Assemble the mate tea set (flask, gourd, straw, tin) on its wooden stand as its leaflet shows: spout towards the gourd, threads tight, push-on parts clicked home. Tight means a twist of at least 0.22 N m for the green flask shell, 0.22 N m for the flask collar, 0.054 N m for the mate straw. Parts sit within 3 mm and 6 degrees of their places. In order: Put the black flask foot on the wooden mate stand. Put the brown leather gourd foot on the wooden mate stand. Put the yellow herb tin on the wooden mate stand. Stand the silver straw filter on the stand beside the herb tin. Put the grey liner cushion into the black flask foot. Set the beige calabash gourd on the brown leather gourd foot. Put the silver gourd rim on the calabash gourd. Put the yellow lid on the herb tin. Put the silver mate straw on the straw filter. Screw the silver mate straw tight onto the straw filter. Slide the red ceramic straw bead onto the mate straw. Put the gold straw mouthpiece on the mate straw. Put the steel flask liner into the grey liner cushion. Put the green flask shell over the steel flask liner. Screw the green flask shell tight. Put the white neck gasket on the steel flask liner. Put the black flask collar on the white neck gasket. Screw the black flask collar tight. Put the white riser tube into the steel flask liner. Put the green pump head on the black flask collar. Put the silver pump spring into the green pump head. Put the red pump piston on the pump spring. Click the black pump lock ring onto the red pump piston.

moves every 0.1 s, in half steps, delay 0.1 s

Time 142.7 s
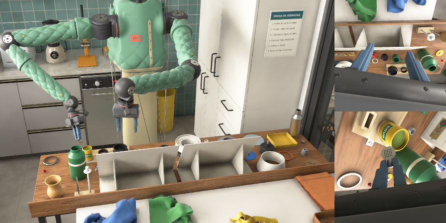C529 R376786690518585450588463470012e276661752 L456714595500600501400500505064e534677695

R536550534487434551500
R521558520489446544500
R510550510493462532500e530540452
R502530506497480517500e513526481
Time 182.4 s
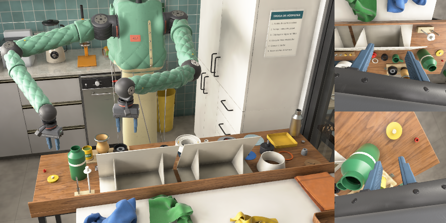C529 R349776640501600500404500527034e283668737 L456714595500600501400500505064e534678695

R475592478498516501500
R488596489498516501500
R496598498500518500500e536552460
R501592502500516500500e537550459
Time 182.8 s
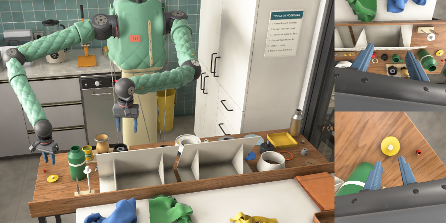C529 R345797636501600500408500539034e288677731 L456714595500600501400500505064e535678695

R501572504498512501500
R502548503498508501500
R501524504498506501500
hold
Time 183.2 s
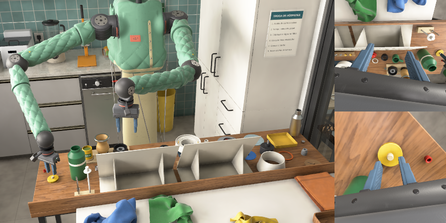C529 R345809636500600500411500546034e291682729 L456714595500600501400500505064e535678695

hold
hold
hold
hold
R503516500
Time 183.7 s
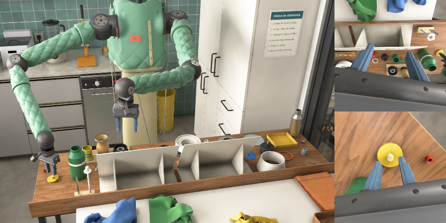C529 R345809636500600500411500546034e291682729 L457714595500600501400500505064e535678695

R504536502
R503536505
R501524504
hold
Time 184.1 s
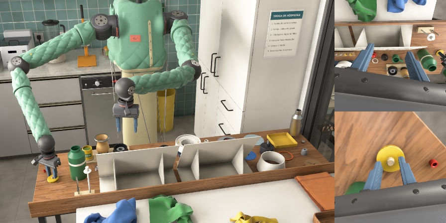C529 R345816636500600500411500546034e294686727 L456715595500600501400500505064e535678695

R502500503
R501496502500500500476
hold
hold
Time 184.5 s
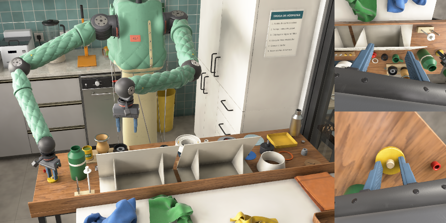C529 R345817636500600500411500546034e294686727 L456714595500600500400500505064e535678695

hold
hold
hold
hold
R502496503500500500490
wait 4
R501462502
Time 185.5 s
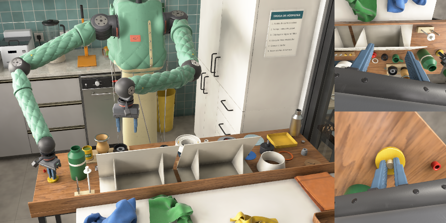C529 R345817636500600500411500546015e294686727 L456714595500600501400500505064e535678695

R501428502
R501402504e486464505
R505394507
R509388509
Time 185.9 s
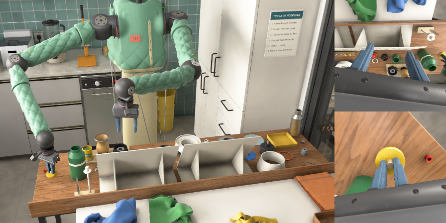C529 R345802637500600500411500546015e289677731 L456714595500600501400500505064e535677695

R515394519
R526400531
R539406541
R553426558
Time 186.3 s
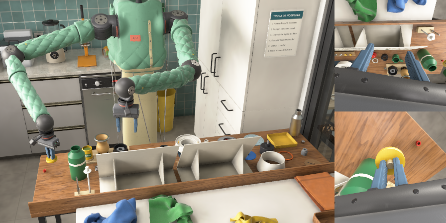C529 R349780641500600500411500546015e283669738 L456714595500600501400500505064e535677695

R564450570
R575472579
R573494581e506508491
R577508583e510510483
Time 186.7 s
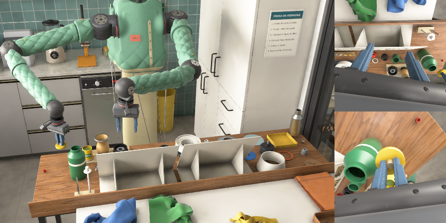C529 R363771656500600500411500546015e281667741 L457714595500600501400500505064e535677695

R575518579
R572528579
R567540575
R556556563
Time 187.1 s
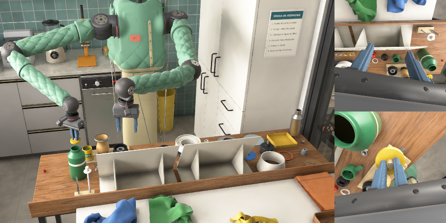C529 R378776672500600500411500546015e283671738 L457714595500600501400500505064e534677695

R543566548
R526562531
R511548512
R503526505
